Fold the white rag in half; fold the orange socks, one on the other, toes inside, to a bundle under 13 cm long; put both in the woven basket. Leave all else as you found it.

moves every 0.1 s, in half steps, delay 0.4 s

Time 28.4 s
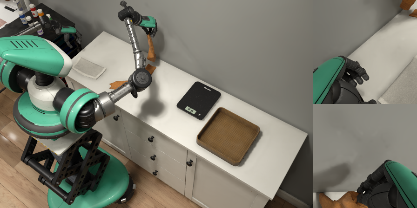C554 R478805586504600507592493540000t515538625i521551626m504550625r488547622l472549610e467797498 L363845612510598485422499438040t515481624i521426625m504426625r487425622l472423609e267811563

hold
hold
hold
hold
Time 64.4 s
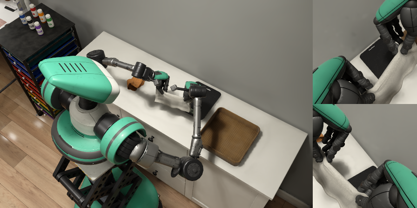C554 R522833498482598502510500600003t517535625i521553627m503552626r488547622l472549609e520829402 L495833512511598487423500436003t517469625i522451625m504451626r487453622l473451609e408818551

B500499500
hold
B500498499
hold
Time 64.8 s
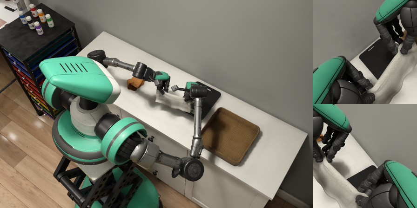C554 R522833498482598502510500599003t517535625i521553627m503552626r488547622l472549609e520829402 L495833512511598487423500436003t517469625i522451625m504451626r487453622l473451609e408818551

B500498499
B500498500
B500497499
B501497499
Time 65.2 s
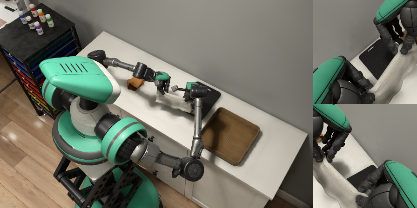C554 R523833497482598502510500599003t517535625i521553627m503552626r488547622l472549609e520829402 L496833511511598487423500436003t517469625i522450625m504451626r487453622l473451609e409818551

B501497499
B501497499
B500496499
B500496499
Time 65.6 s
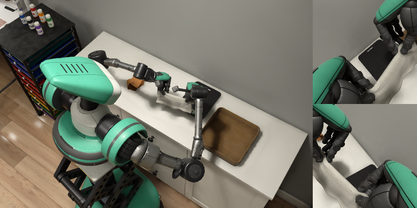C554 R524833496482598502510500599003t517535625i521553627m503552626r488547622l472549609e521829400 L497833510511598487423500436003t517469625i522450625m504451626r487453622l473451609e410818550

B500496498
B501495498
B501495498
B501495499
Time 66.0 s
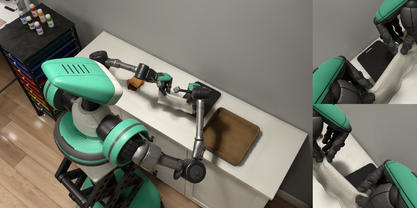C554 R525833495482598502511500599003t517535625i521553627m503552626r488547622l472549609e522829399 L498833509511598486423500436003t517469625i522450625m504451626r487453622l473451609e412818549

B501495498
B501494498
B502494497
B502494497
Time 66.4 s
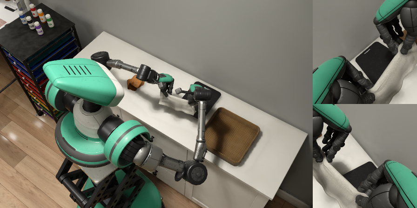C554 R527833493482598502511500599003t517535625i521553627m503552626r488547622l472549609e524829397 L500833507511598486423500437003t517469625i522450625m504451626r487453622l473451609e414818548

R500500500500500500500 L500500500500500500500 B500501500
B499508503
R499498502 B498513505
hold
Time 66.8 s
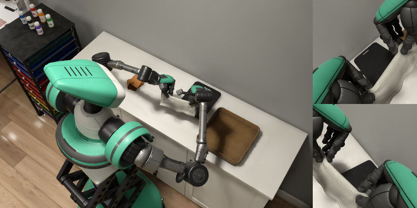C554 R528833491482598502511500599003t517535625i521553627m503552626r488547622l472549609e525829396 L501833506511598486422500437003t517469625i522450625m504451626r487453622l473451609e415818547

hold
hold
hold
hold
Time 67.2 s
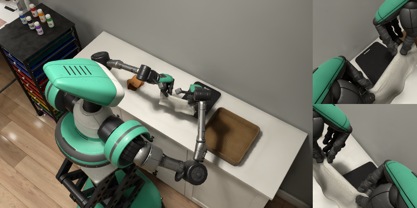C554 R526833494482598502511500599003t517535625i521553626m503552626r488547622l472549609e523829398 L499833508512598486423500436003t517469625i522451625m504451626r487453622l473451609e413818548

hold
hold
hold
hold
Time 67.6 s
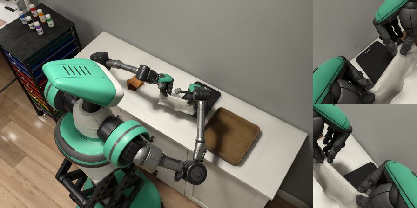C554 R526833494482598502511500599003t517535625i521553626m503552626r488547622l472549609e523829399 L499833508511598487423500436003t517469625i522451625m504451626r487453622l473451609e412818549

R501500498 L501500498
hold
hold
R500498500
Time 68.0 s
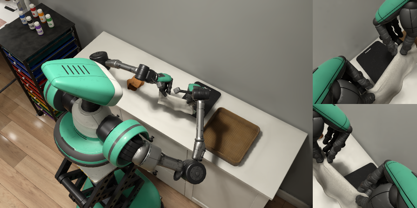C554 R525833494482598502511500599003t517535625i521553626m503552626r488547622l472549609e522829399 L499833508512598486423500436003t517469625i522451625m504451626r487453622l473451609e412818549

hold
hold
B500501500
B499503501
B499505502
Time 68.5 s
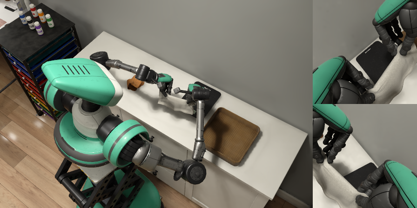C554 R525833494482598502511500599003t517535625i521553626m503552626r488547622l472549609e522829399 L499833508511598487423500436003t517469625i522451625m504451626r487453622l473451609e412818548

B499505502
B500500500
hold
Lt499486496i498508497
Lt499488497
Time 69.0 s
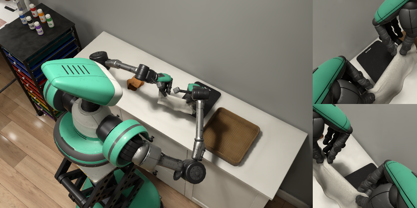C554 R524833495482598502510500599003t517535625i521553626m503552626r488547622l472549609e521829400 L497833509511598487423500436003t517469625i522451625m504451626r487453622l473451609e410818549

Lt499486496
R496498502 Lt499485496
Li499509496
hold
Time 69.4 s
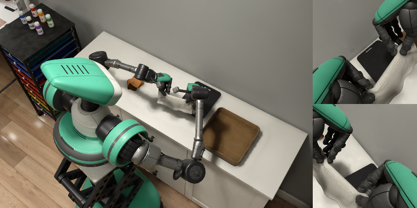C554 R524833495482598502510500599003t517535625i521553626m503552626r488547622l472549609e522829400 L498833509511598487423500436003t517469625i522451625m504451626r487453622l473451609e411818549

Lt499487496i499508497
Lt499491498i498507498m500504498
Lt499492498i498506498
hold
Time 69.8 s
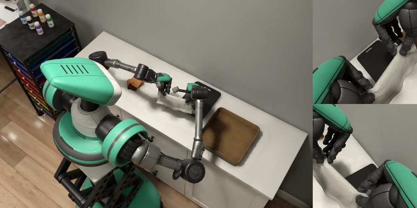C554 R524833495482598502510500599003t517535625i521553626m503552626r488547622l472549609e522829400 L497833509512598487423500436003t517469625i522450626m504451626r487453622l473451609e411818549

Lt499489497i499506498m501504498
Lt499488497i499507498
Lt499487496i499508497
Lt499486496i499509497m501505497
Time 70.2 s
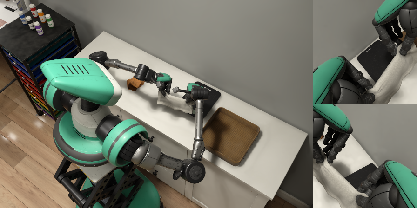C554 R524833495482598502510500599003t517535625i521553626m503552626r488547622l472549609e522829400 L498833509512598487423500436003t517469625i521450625m503451626r487453622l473451609e411818549

Lt499488497i499508497
Lt499489497
Lt499488496
Lt500486496i499508497
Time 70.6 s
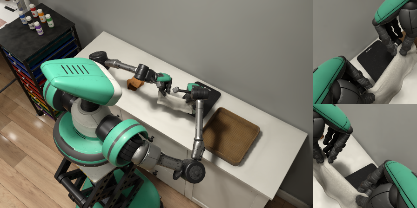C554 R524833495482598502510500599003t517535625i521553626m503552626r488547622l472549609e522829400 L498833509511598487423500436003t517468625i521450626m504451627r487453622l473451609e411818549

Lt500485496i499509497
Lt500484495
hold
hold
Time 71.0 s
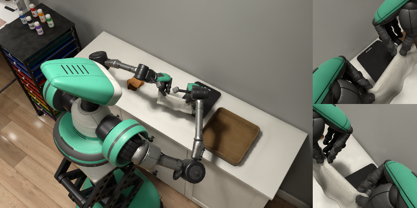C554 R524833495482598502510500599003t517535625i521553626m503552626r488547622l472549609e522829400 L498833509511598487423500436003t516469625i521451625m504451626r487453622l473451609e411818549

hold
hold
hold
E496500
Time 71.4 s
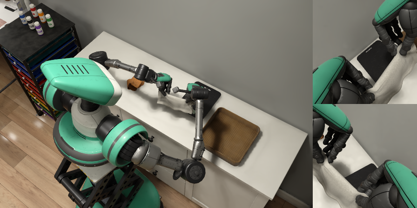C554 R524833495482598502510500599003t517535625i521553626m503552626r488547622l472549609e522829400 L498833509511598487423500436003t517468625i520450626m504451626r487453622l473451609e411818549

E479504
E451510
E418517
E387524
E365528
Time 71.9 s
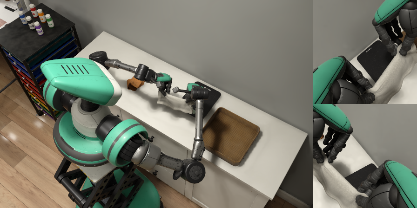C554 R524833495482598502510500599003t517535625i521553626m503552626r488547622l472549609e522829400 L498833509512598487423500436003t517468625i520450626m504451626r487453622l473451609e411818549

E353531
E353531
E365528
E389523
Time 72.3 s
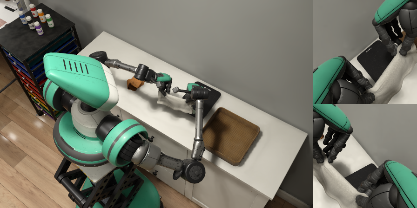C554 R524833495482598502510500599003t517535625i521553626m503552626r488547622l472549609e522829400 L498833509511598487423500436003t517468625i520450626m504451626r487453622l473451609e411818549

E422517
hold
hold
hold
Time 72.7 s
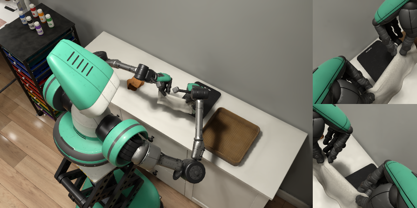C554 R524833495482598502510500599003t517535625i521553626m503552626r488547622l472549609e522829400 L498833509511598487423500436003t517468625i520450626m504451626r487453622l473451609e411818549

hold
hold
hold
hold
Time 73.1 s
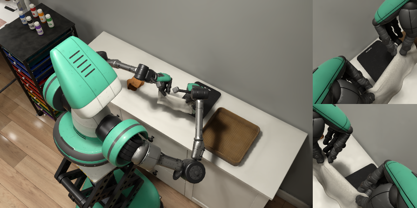C554 R524833495482598502510500599003t517535625i521553626m503552626r488547622l472549609e522829400 L498833509511598487423500436003t517468625i520450626m504451626r487453622l473451609e411818549

E503499
E519496
E546492
E577487
E608482
E632478
E650475
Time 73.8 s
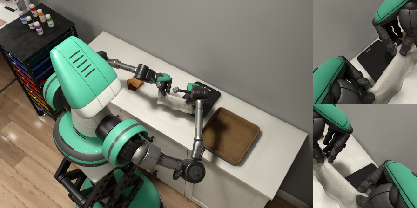C554 R524833495482598502510500599003t517535625i521553626m503552626r488547622l472549609e522829400 L498833509511598487423500436003t517468625i520450626m504451626r487453622l473451609e411818549

E659474
E659474
E650476
E632478
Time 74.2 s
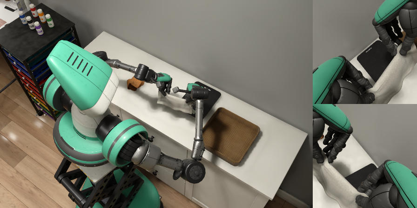C554 R524833495482598502510500599003t517535625i521553626m503552626r488547622l472549609e522829400 L498833509511598487423500436003t517468625i520450626m504451626r487453622l473451609e411818549

E606482
E575487
hold
hold
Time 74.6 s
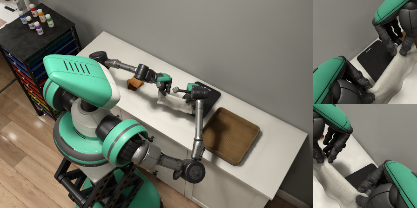C554 R524833495482598502510500599003t517535625i521553626m503552626r488547622l472549609e522829400 L498833509511598487423500436003t517468625i520450626m504451626r487453622l473451609e411818549

hold
hold
hold
hold
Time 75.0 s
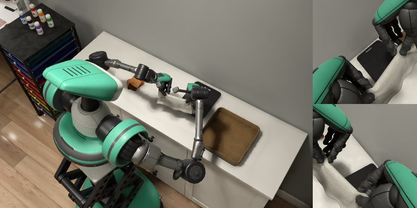C554 R524833495482598502510500599003t517535625i521553626m503552626r488547622l472549609e522829400 L498833509511598487423500436003t517468625i520450626m504451626r487453622l473451609e411818549

hold
B499499500
B494493500
B487484500
B482478500
B481477499
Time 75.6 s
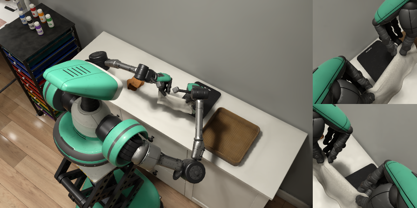C554 R524833495482598502510500599003t517535625i521553626m503552626r488547622l472549609e522829400 L498833509511598487423500436003t517468625i520450626m504451626r487453622l473451609e411818549

B486483499
B494492500
B501493500
B503484500
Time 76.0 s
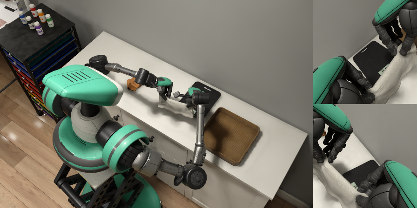C554 R525833486482598502510500599003t517535625i521553626m503552626r488547622l472549609e522829392 L499833500511598486423500436003t517468625i520450626m504451626r487453622l473451609e411818542

B504470500
Lt499489497i500508497m500505498 B505459500
Lt499492498i500506498m500504498 B505450500
B506445500
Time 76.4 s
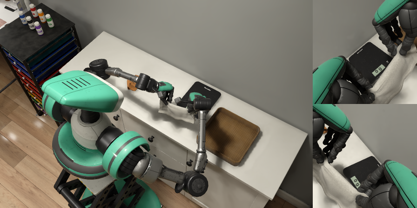C554 R526833482482598502511500599003t517535625i521553626m503552626r488547622l472549609e524829385 L500833495512598486423500436003t517468625i520450626m504451626r487453622l473451609e413818535

Lt499491498i499507498 B506442500
Lt499489497 B507443500
Lt499490497 B506445500
B506450500
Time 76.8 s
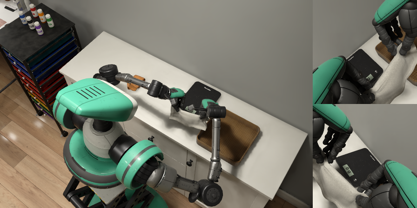C554 R542833469482598502511500599003t517535625i521553626m503552626r488547622l472549609e537829376 L516833483511598487423500436003t517469625i521450626m504451626r487453622l473451609e426818525

B505458500
Lt499489497 B504468499
Lt499488497i499508497 B502479499
Lt499486497i499509497m501505498 B501491500
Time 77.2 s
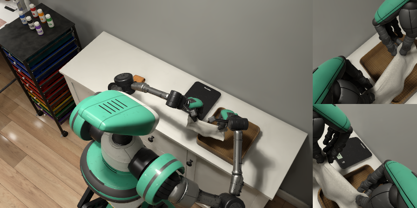C554 R561833454482598502511500599003t517535625i521553626m503552626r488547622l472549609e556829361 L535833468511598487423500436003t517469625i521450626m504451626r487453622l473451609e446818510

Lt500485496
Li499510496
Lm500506497
hold
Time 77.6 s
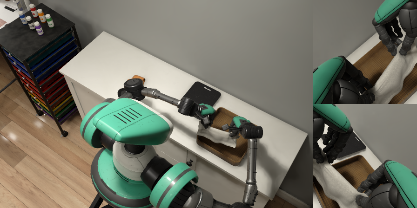C554 R572833446482598502511500599003t517535625i521553626m503552626r488547622l472549609e569829351 L546833460511599487423500436003t517468625i521450626m504451626r487453622l473451609e458818501

Li499508497
Lt500484495
hold
hold
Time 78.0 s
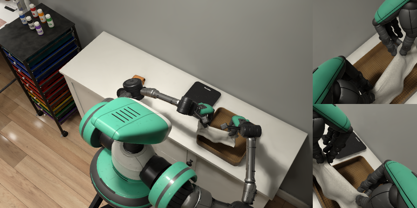C554 R570833447482598502511500599003t517535625i521553626m503552626r488547622l472549609e568829351 L544833461512598486423500436002t517469625i521451625m503451627r487453622l473451609e458818501

hold
hold
hold
R515518481500512500500 L518522494500512500500
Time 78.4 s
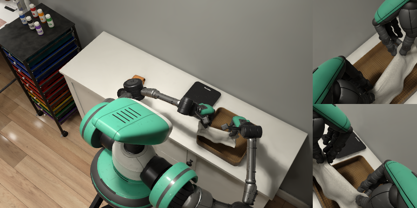C554 R571833447482598502511500599003t517535625i521553626m503552626r488547622l472549609e568829351 L545833461511598486423500436002t516469625i521451625m503452627r487453622l473451609e458818501

R530540464500522500500 L533546490500524500500
R530564467500520500500 L531566491500520500500
R523578480499512498500 L520576497500510500500
R520584500499506498500 L513584510
